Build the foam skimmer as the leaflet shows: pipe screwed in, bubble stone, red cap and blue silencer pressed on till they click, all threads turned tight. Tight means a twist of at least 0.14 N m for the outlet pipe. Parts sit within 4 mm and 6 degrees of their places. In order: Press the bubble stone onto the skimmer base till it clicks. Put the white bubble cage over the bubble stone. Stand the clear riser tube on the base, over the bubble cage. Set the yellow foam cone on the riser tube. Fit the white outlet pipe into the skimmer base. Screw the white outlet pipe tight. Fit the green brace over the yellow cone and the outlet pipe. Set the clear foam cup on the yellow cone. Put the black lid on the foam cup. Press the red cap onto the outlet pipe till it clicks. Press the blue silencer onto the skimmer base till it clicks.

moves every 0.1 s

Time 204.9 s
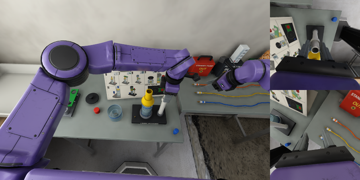C554 R590623348471588537576498565048e631564248 L536622331500600500482500402038e458549307 E503553

L500500500500500499479
L500500500
hold
L500500500500500500500
L500500500500500500492
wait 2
L500500500500508500500
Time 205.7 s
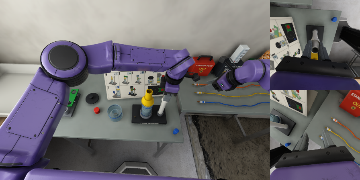C554 R590623348471588537576498565048e631564248 L536622331500600500482500402024e457549307 E503553

L500500500500517500500
L500500500500524500500
L500500500500526500500
L500500500500526500500
L500500500500526500500
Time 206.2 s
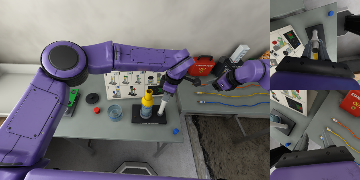C554 R590623348471588537576498565048e631564248 L536622330500600500451500413024e457550307 E503553

L500500501500526500500
L499500501500525500500
L500500501500518500500
hold
hold
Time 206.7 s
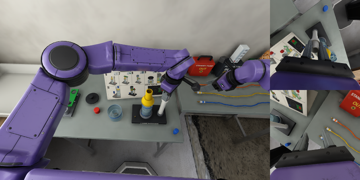C554 R590623348471588537576498565048e631564248 L536622331500600500431500428024e458550307 E503553

hold
hold
L500500500500501500517
hold
hold
hold
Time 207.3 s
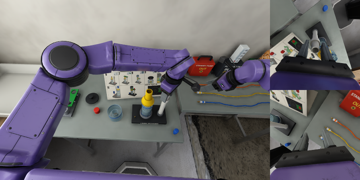C554 R590623348471588537576498565048e631564248 L536622331500600500430500429041e458550307 E503553

L499496500
L499490500
L497480501
L492470502
L480463505500499500505e479476495
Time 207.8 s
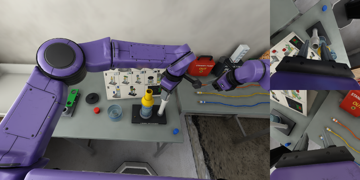C554 R590623348471588537576498565048e631564248 L535617331500600500430500429041e456547306 E503553

L465461509500497500500
L451466512500493500513
L441475514500488500500
L439488513500483500511
L443501511500479500500
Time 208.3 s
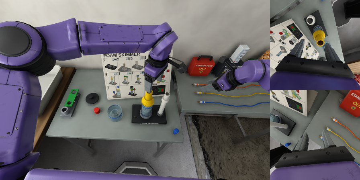C554 R590623348471588537576498565048e631564248 L516604336501600501439501421070e438538305 E503553

L449512508500477500505
L455518507499476501500
L458520506499476501500
L459521505500476501500
L459521505500476500500
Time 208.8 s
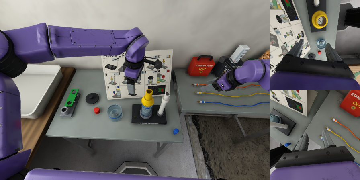C554 R590623348471588537576498565048e631564248 L496611339500600500469500405075e421540304 E503553

L460521505500476500500
L460521505500476500500
L460520505500476500500
L460520505500476500500
L460520506500476501500
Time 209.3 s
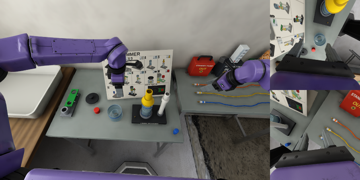C554 R590623348471588537576498565048e631564248 L479619341501600501504501400075e408544301 E503553

L460520506500477501500
L459519507500477501500
L459518506500476500500
L459518507500476500500
L459518507500476500500
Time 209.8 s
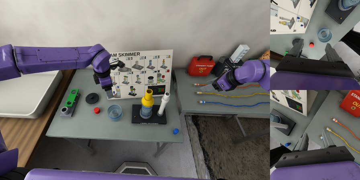C554 R590623348471588537576498565048e631564248 L462628344500600501538501408075e397548297 E503553

L459518508500476500500
L459518508500476500500
L459517508500476500500
L459517508500477500500
L459517508500477500500
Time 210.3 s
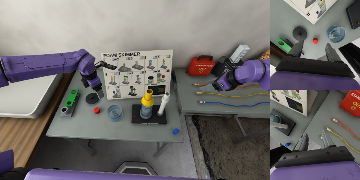C554 R590623348471588537576498565048e631564248 L445635347500600500568500427075e388553291 E503553

L459517508500476501500
L459517509500476501500
L459517509500476501500
L459517508500476500500
L458517508500476500500
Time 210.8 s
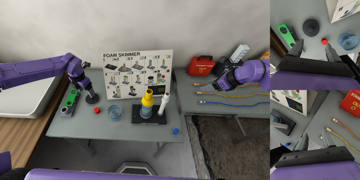C554 R590623348471588537576498565048e631564248 L428642351500600500589500455075e382558287 E503553

L456518509500476500500
L452520510500477500500
L447522511500478500500
L444524511500482501500
L445525511501487501500
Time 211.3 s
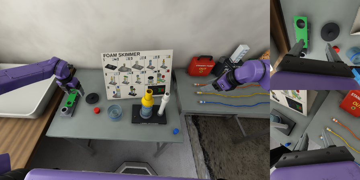C554 R590623348471588537576498565048e631564248 L407651355500600500599500486075e379563284 E503553

L456524509501492501500
L471522506
L486516502500498500500
L495509501
hold
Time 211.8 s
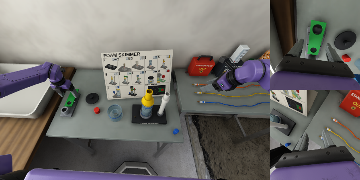C554 R590623348471588537576498564048e631564248 L395659358500600500600500494075e379567284 E503553

hold
hold
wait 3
L501504499
L501508499
L501513499500499500500
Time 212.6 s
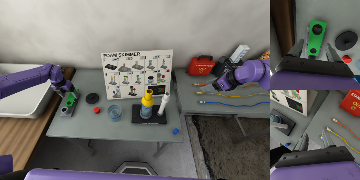C554 R590623348471588537576498565048e631564248 L395661358500600500600500494075e379567285 E503553

L500514500
L500514499
L500511500
L500507500
hold
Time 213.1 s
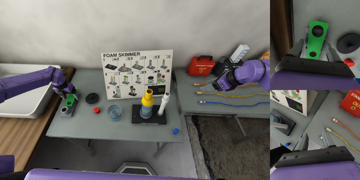C554 R590623348471588537576498565048e631564248 L395666358500600500600500495075e380569286 E503553

hold
hold
L500500500500500500463
hold
hold
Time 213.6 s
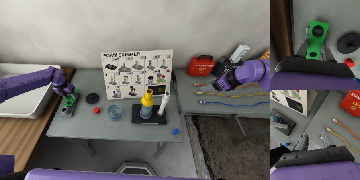C554 R590623348471588537576498565048e631564248 L395666358500600500600500495047e380570286 E503553

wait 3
L501494500
L504486499
L515477498500499500500
L529470496500497500500
L544467495500493500500
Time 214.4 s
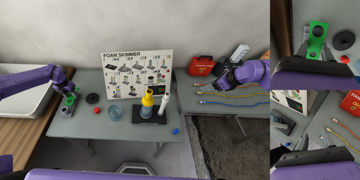C554 R590623348471588537576498565048e631564248 L399660357500600500600500496047e380567285 E503553

L554466494500489500500
L558467493500485500500
L559467493500481500500
L557468493500478500500
L556469493499477500500
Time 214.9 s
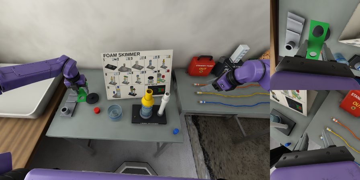C554 R590623348471588537576498565048e631564248 L423646355499600501598501518047e383560287 E503553

L555470493499477499500
L555469494500476499500
L554470494500476499500
L554470493500476500500
L554469494500476500500
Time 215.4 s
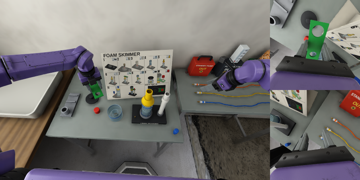C554 R590623348471588537576498564048e631564248 L446633352500600500586500551047e391554293 E503553

L555469493500476500500
L555470493500476500500
L555470493500476500500
L555470493500476499500
L554469492500477499500
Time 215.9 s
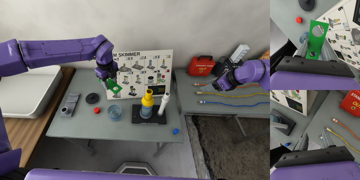C554 R590623348471588537576498564048e631564248 L469620349499600500563501578047e403547300 E503553

L554469492500477499500
L554469491500476500500
L554470491500476500500
L555472490500476500500
L557477486500477499500
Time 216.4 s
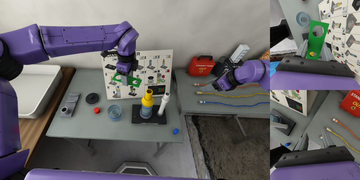C554 R590623348471588537576498564048e631564248 L492607345499600500533500595047e420542304 E503553

L559484482500478499500
L561493476500481499500
L560501472500484500500
L556507471500489500500
L549511474500494499500
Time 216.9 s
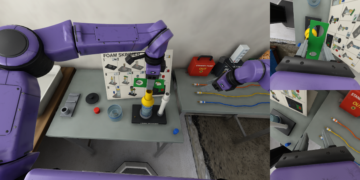C554 R590623348471588537576498564048e631564248 L517604336499600500506500600047e439541306 E503553

L534513481500497499500
L520513489
L508509495
L503505498
hold
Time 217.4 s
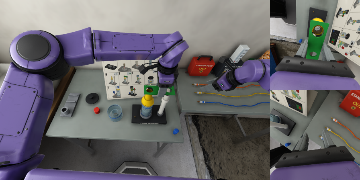C554 R590623348471588537576498565048e631564248 L526609331500600500503500600047e447544307 E503553

hold
hold
hold
L499500500
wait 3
L500501500
L499503501
L499505501
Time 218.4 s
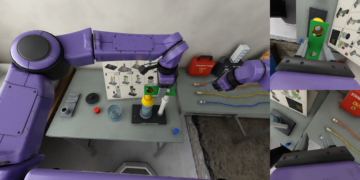C554 R590623348471588537576498565048e631564248 L526609331500600500504500600047e447544307 E503553

L499506501
L499507500
L500507500
L500507500500501500500
L500507500
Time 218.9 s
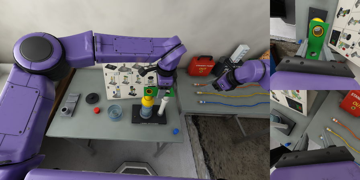C554 R590623348471588537576498565048e631564248 L526612331500600500504500600047e447545308 E503553

L500507500
L500507500
L500506500
L499506500
L499507499
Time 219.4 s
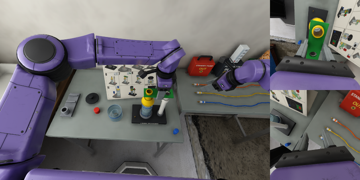C554 R590623348471588537576498565048e631564248 L526615331500600500504500600047e447547308 E503553

L499507500
L500507500
L500506500
L500507500
L500507500
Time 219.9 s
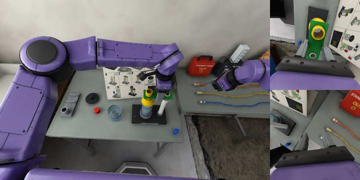C554 R590623348471588537576498565048e631564248 L526618331500600500504500600047e447548309 E503553

L500507500
L500506500
L500506500
L500506500
L500507499
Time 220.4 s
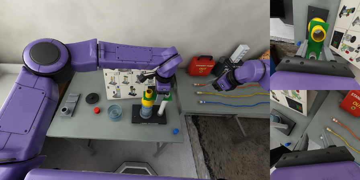C554 R590623348471588537576498565048e631564248 L526621331500600500504500600047e447550309 E503553

L500507499
L500507500
L499506500
L499505500
hold
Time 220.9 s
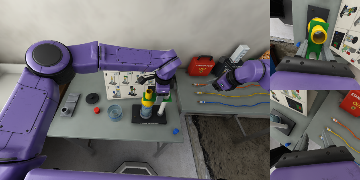C554 R590623348471588537576498565048e631564248 L526623331500600500504500600047e447551310 E503553

hold
L500500500
hold
hold
hold
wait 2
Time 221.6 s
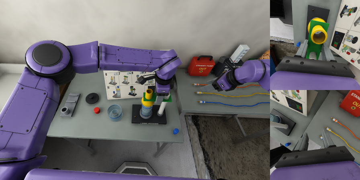C554 R590623348471588537576498565048e631564248 L526623331500600500504500600047e447551310 E503553

L500500500500500500517
hold
hold
hold
L499497500
L499491500
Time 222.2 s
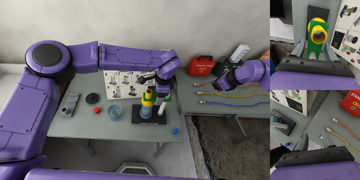C554 R590623348471588537576498565048e631564248 L526623331500600500504500600064e447551310 E503553

L496482500
L492472500
L485461501500501500510
L479451502501502501500
L473448502501506501516
